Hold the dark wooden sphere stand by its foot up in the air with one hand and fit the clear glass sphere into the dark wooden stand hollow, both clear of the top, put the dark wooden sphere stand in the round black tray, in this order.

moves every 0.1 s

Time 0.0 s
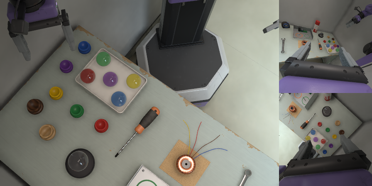C573 R445659323508593464403499476094e513589380 L577661324412527461455474585094e691649398

hold
R500502500 L500502500
R500506500e500507500 L500506500e500507500
R500514500e500514500 L500514500e500514500
R500522500e500522500 L500522500e500522500
R500529500e500526499 L500529500e500527500
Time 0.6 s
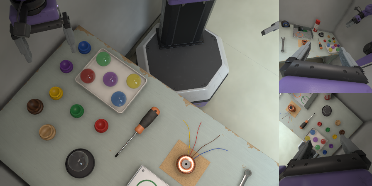C573 R445663323508593464403499476094e513592380 L577664324412527461455474585094e691652398

R500534500e499528499 L500534500e500529500
R500533500e499529499 L500533500e500530500
R500530500e500529500 L500530500e500529500
R500528500e500529500 L500528500e500529500
R500528500e500529500 L500528500e500529500
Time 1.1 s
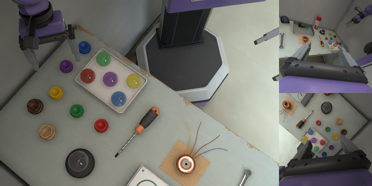C573 R445675323508593464403499476094e513603379 L577677324412526461455474585094e691664398

R500528500e500529500 L500528500e500529500
R500530500e500529500 L500530500e500529500
R500529500e500529500 L500529500e500529500
R500529500e500529500 L500529500e500529500
R500529500e500529500 L500529500e500529500
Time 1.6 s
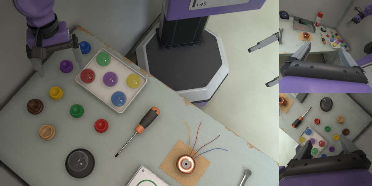C573 R445687323508593464403499476094e513615379 L577689324412526461455474585094e691676398

R500528500e500529500 L500528500e500529500
R500527500e500529500 L500527500e500528500
R500523500e501529501 L500523501e500527500
R500517501e501524502 L500517501e500522500
L500510500
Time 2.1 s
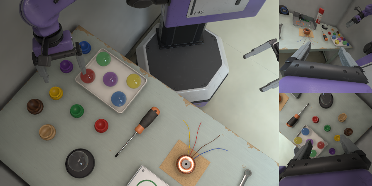C573 R445697323508593464403499476094e513626380 L577699324412527461455474585094e691687398

L500504500
hold
hold
R497506492503501499500e498503484
R495510483506502498500e495507469
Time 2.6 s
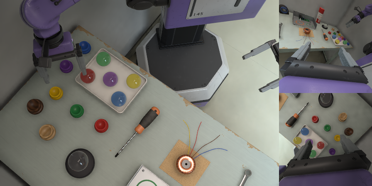C573 R445698322508593465403500476094e513628379 L577700324412526461455474585094e691688398

R491518469511504497500e486511453
R489523458514506496500
R490527449512509496500
R494528444507512497500
R501526445498514499500
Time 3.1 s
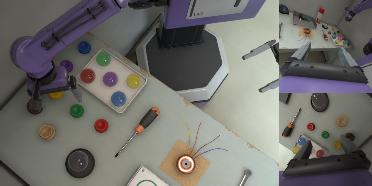C573 R441708304510597479401508487094e506633361 L577700324412527461455474585094e691688398

R507521449490514502500e506513479
R511516456484514503500
R513512462481514504500
R513509467480513505500e519500506
R513508470480513505500
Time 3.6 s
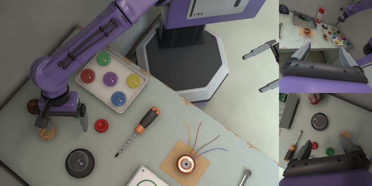C573 R445714287501591458400503505094e510637356 L577700324412527461455474585094e691688398

R513507471479512505500
R513506473480512505500
R511505476482511504500
R509504481486509504500
R506503487490507503500
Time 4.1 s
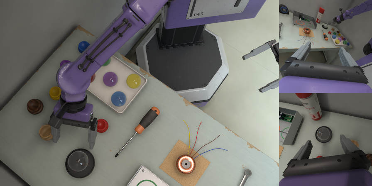C573 R450716277488578438402500519094e515636358 L577700324412527461455474585094e691688398

R504502492494504502500
R502500496496502501500
hold
hold
hold
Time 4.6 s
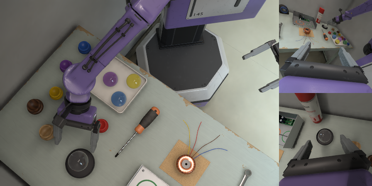C573 R451717276485575435402500522094e516636359 L577700324412527461455474585094e691688398

hold
R500508494500501500495
R500515488500501500488e496507486
R500525481e492511479
R500530477500500500495e490514475
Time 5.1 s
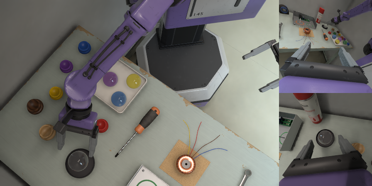C573 R451721272485575435403500522077e515638356 L577700324412527461455474585094e691688398

R499529477e488514476
R498525480499500500497e489513479
R498519485
R498515488
R498510492
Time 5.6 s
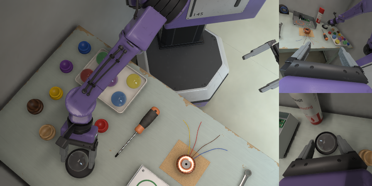C573 R450731265485574435403500522074e511643348 L577700324412527461455474585094e691688398

R499507495
hold
R500502499
hold
hold
R500500500500500500460
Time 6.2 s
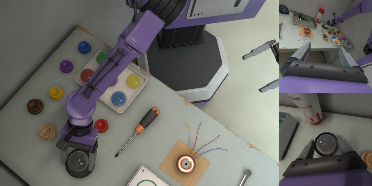C573 R450732264485574435403500522074e510644346 L577700324412527461455474585094e691688398

R500500500500500500460
R500500500500500500460
R500500500500500500490
R500498500500500500490
R500489501500500500490 L498499497501499499500
R501477502 L496498494502498499500
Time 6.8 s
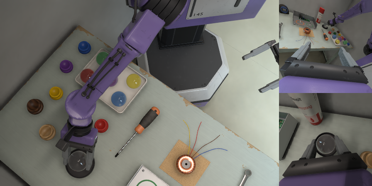C573 R450731264485574435403500522059e510644347 L577700323412527461454474585094e691688398

R503460503499499500500e512489517 L493496490503497498500
R508449503497498500500 L491494486504496498500
R519450500493494501500 L488493482505495497500
R530459496488490502500 L486492478506494496500
R539472492485486503500e506486525 L484491475507493495500
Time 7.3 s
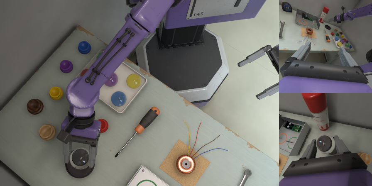C573 R456714264489569428401501515059e514638355 L572697317415533458449470580094e687680391

R544482490483484503500e505490519 L483490473508493495500
R546488489482483503500e505495511 L482490472509492495500
R546491489481483503500e504498507 L482490472508492495500
R546492489481483503500e497497505 L481491472508492495500
R546492490481483504500e494497503 L481491473508493495500
